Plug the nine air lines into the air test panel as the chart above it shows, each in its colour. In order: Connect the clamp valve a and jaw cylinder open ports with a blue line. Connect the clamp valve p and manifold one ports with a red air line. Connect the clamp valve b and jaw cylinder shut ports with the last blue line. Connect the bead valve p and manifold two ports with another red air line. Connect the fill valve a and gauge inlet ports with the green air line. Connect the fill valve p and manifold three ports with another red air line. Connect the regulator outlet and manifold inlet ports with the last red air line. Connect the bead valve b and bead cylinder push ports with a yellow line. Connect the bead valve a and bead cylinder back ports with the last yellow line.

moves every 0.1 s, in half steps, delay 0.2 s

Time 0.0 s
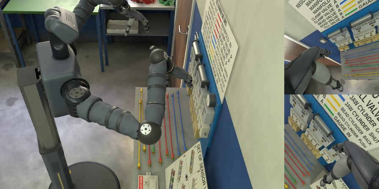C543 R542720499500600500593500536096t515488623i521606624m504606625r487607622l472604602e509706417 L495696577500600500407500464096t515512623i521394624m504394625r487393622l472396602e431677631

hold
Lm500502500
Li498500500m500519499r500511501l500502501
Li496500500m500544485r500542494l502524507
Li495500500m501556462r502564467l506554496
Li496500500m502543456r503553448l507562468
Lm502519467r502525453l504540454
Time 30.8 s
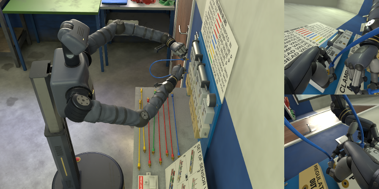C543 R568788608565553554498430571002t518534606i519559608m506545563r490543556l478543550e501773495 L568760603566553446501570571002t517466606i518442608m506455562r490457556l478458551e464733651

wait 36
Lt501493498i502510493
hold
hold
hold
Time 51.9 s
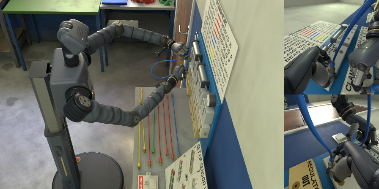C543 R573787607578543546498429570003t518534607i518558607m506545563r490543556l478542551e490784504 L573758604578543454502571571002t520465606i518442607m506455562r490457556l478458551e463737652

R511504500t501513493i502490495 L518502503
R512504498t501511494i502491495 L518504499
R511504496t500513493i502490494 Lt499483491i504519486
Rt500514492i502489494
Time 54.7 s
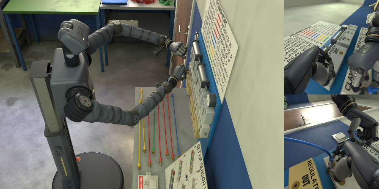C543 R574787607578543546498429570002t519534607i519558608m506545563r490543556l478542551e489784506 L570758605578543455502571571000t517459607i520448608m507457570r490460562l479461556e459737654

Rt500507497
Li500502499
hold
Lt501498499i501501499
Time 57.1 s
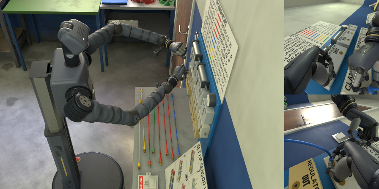C543 R574787607578543546498429570002t518534607i518558608m506545563r490543556l478542551e489784506 L570758605578543455502571571000t518460606i520448608m507457568r490459560l479460555e459737654

hold
hold
Ri502493496
Rt501509496i502491495
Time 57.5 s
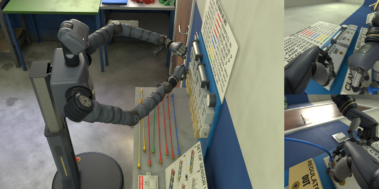C543 R574787607578543546498429570002t518534607i518558608m506545563r490543556l478542551e489784506 L570758605578543455502571571000t518460606i520448608m507457568r490459560l479460555e459737654

Ri502492495
Rt500506497i500494496
hold
hold
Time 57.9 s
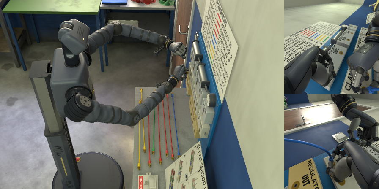C543 R574787607578543546498429570002t519534607i519558608m506545563r490543556l478542551e489784506 L570758605578543455502571571000t518460606i520448608m507457568r490459560l479460555e459737654

Ri501493497
Rt501507497
hold
hold
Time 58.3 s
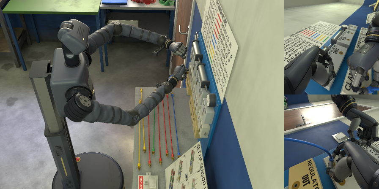C543 R574787607578543546498429570003t519534607i518558608m506545563r490543556l478542551e489784506 L570758605578543455502571571000t518460606i520448608m507457568r490459560l479460555e459737654

hold
hold
hold
Lt500498499
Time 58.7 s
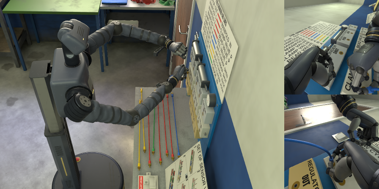C543 R574787607578543546498429570003t519534607i518558608m506545563r490543556l478542551e489784506 L570758605578543455502571571000t518460606i520448608m507457568r490459560l479460555e459737654

hold
hold
hold
hold
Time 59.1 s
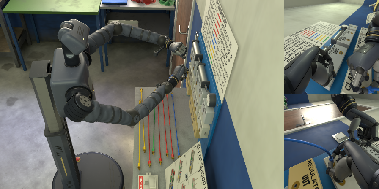C543 R574787607578543546498429570003t519534607i518558608m506545563r490543556l478542551e489784506 L570758605578543455502571571000t517460606i520448608m507457568r490459560l479460555e459737654

hold
hold
hold
hold
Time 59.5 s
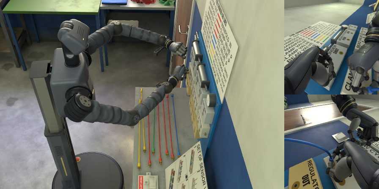C543 R574787607578543546498429570003t519534607i518558608m506545563r490543556l478542551e489784506 L570758605578543455502571571000t517460606i520448608m507457568r490459560l479460555e459737654

hold
hold
hold
hold
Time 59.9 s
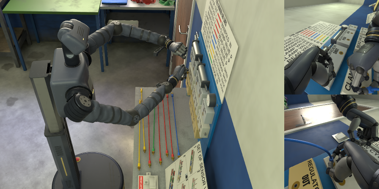C543 R574787607578543546498429570003t519534607i518558608m506545563r490543556l478542551e489784506 L570758605578543455502571571000t517460606i520448608m507457568r490459560l479460555e459737654

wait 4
Re504498495
hold
Rt500506497i501493496
hold
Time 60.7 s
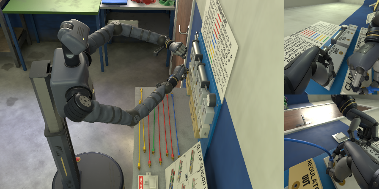C543 R574787607578543546498429570003t519534607i518558608m506545563r490543556l478542551e489784505 L570758605578543455502571571000t517460606i520448608m507457568r490459560l479460555e459737654

hold
Rt501508496i502492495e503496497
Rt500507497i501493496e503496497
Re504496495
Re504496495
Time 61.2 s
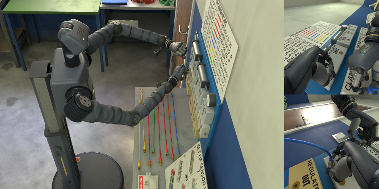C543 R574787607578544546498429570003t519534607i518558608m506545563r490543556l478542551e489784505 L570758605578543455502571571000t517460606i520448608m507457568r490459560l479460555e459737654

Re504496495
Re504496495
Re504496495
Re504494495
Re507494494
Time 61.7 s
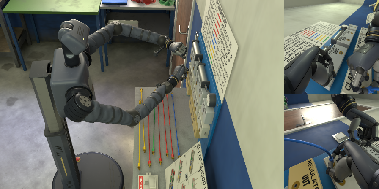C543 R574787607578544546498429570003t519534607i518558608m506545563r490543556l478542551e490784505 L570758605578543455502571571000t517460606i520448608m507457568r490459560l479460555e459737654

Re507494494
Re507494494
Re508494492
Re509492493
Re510492491
R507500499501502498500t501509496i502491495e514484493
R516502498501506494500t501510495e519478497
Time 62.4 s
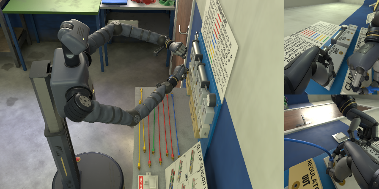C543 R574787607578544546498429570003t519534607i518558608m506545563r490543556l478542551e490784505 L570758605578543455502571571000t517460606i520448608m507457568r490459560l479460555e459737654

R525500498501506492500e522470501
R530500496503504493500t501512494i502488493e526464500
R529502497t500514493i502486492e529462497
R531502494t499517492i502486493e526466496
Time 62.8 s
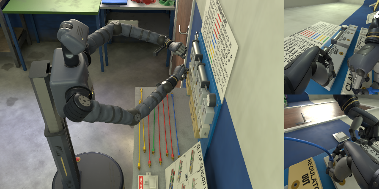C543 R576787608580542543499430571003t520534606i519558607m506545563r490543556l478542551e492780505 L569758605578543455502571571000t517460606i520448608m507457568r490459560l479460555e459737654

R531504494t499519490i503484492e520472498
Rt498521490i501483491e516476498
R521506496t498521489i501482490
R511504496i503482491
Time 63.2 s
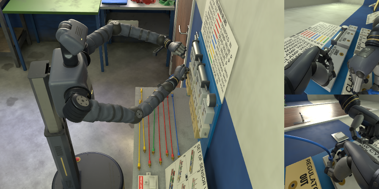C543 R576787608580540544497429570003t523533605i520558606m506545563r490543556l478542551e495777504 L569757605578543455502571571000t517460606i520448608m507457568r490459560l479460555e459737654

R502502496e487520501
R496502498e487518501
R496500498e491512501
Re496506500
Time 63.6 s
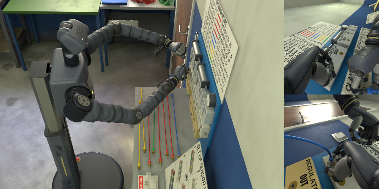C543 R576787608580540544498429570002t522534606i518558607m506545563r490543556l478542551e492781504 L570758605578543455502571571000t517460606i520448608m507457568r490459560l479460555e460737654

Rt499521486i504481487
Rt499519488i504483489
Rt498515491i503486492m500501499r500501499l500501499
Rt498510494i502490495
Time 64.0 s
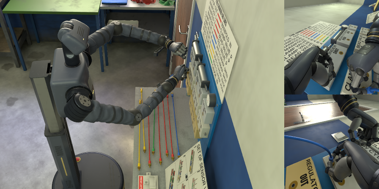C543 R576787607581540543498429570002t522534607i518558608m506545563r490543556l478542551e492782504 L570758605578543455502571571000t517460606i520448608m507457568r490459560l479460555e460737654

hold
hold
Rr499500500
hold
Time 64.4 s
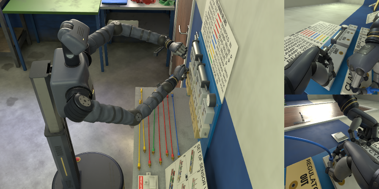C543 R576787607580541543498429570003t521534607i519558608m506546562r490544555l478543550e492782504 L570758605578543455502571571000t517460606i520448608m507457568r490459560l479460555e459737654

Rt498509495i501492495m500500501l500500501
Rt499504498i500496498m500500501r501500500
R500500500t500499500i500501500m500500499r501500500l501500500
Rt500498500i500502500m500500499l500500499
Rt501497501i500503500
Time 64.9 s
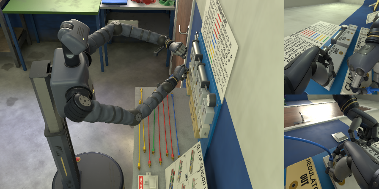C543 R575787607580541543498429570004t520533607i518559608m506546562r490544555l478543550e492782504 L570758605578543455502571571000t517460606i520448608m507457568r490459560l479460555e459737654

Rt500498500
Ri500502500m500500501l500500501
R496500500t499501499m500499504r500499502
R491500501t498501499m500499506r500498506l501498505
Rm500499506r499498504l501497506
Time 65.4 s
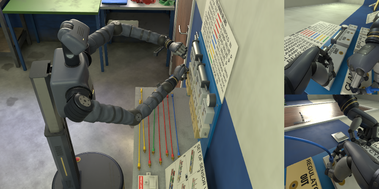C543 R576787607580541543498429570008t521531607i518561608m506546562r491544555l477543550e491782504 L570758605578543455502571571000t517460606i520448608m507457568r490459560l479460555e459737654

Rt498503500i500498500m500499509r499498509l501497508
Rt498504500i500495500
R504500500t499500500r500499505e511490494
R509500499i500495500m500500502e524476491
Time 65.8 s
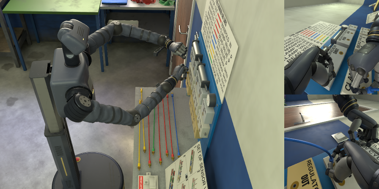C543 R574787608580541543498429570005t518532607i518561608m506544571r490541563l478539557e490783505 L570758605578543455502571571000t517460606i520448608m507457568r490459560l479460555e459737654

R517500496t500502499i500498499e531466489
R521502496t501512495i502492495m500500498r500500498l501500498e529464493
R521504496t502519490i503486490m500500497r500500497e525466498
R519502495t502521488i504482488l501501497e520470500
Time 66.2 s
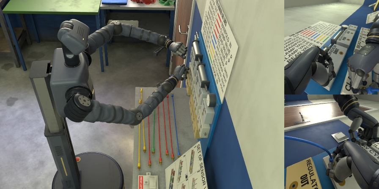C543 R577787607581540543498429570003t518532607i518558608m506543574r490540566l478539559e495777503 L570758605578543455502571571000t517460606i520448608m507457568r490459560l479460555e459737654

R519502495m500500497r500500497e516472503
R519502495500502500500m500500497r500500497l501501498e513478501
Rm500500497l500500498e509486499
R507504494m500500497r500500497l500500498
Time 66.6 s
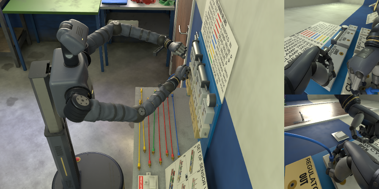C543 R578787608580540544497429570003t519533606i519558607m506543570r490540562l479540556e498773503 L569757605578543455502571571000t517460606i520448608m507457568r490459560l479460555e459737654

R495502496e499510487
R488500497t501521487m500500497r500501497l500501498e499510487
R483500499e498510488 Li499502499
R485498500i504481487m500500497r500501498l500501498
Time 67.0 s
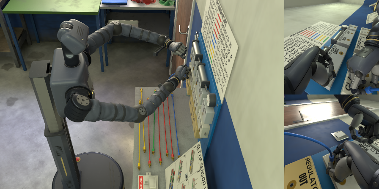C543 R578787607581540543498429570002t519534607i518558608m506544567r490540559l479540554e498774501 L570758605578543455502571571000t517460606i520448608m507457568r490459560l479460555e459737654

R489498500 Li500502499
hold
Rm500501499r500501499l500501499
hold
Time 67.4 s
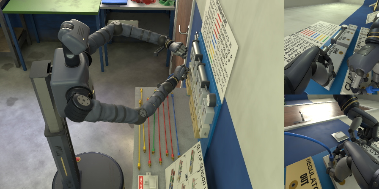C543 R576787607581540543498429570002t518534607i519558608m506544564r490541557l478541552e498775501 L570758605578543455502571571000t517460606i519448608m507457568r490459560l479460555e459737654

hold
Rr499501499
hold
hold
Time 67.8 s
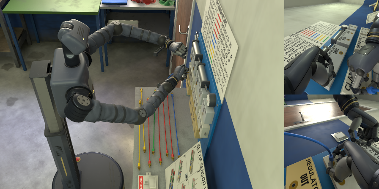C543 R576787607581540543498429570002t518534607i519558608m506544563r490542556l478542551e498775501 L570758605578543455502571571000t517460606i520448608m507457568r490459560l479460555e459737654

hold
hold
hold
hold
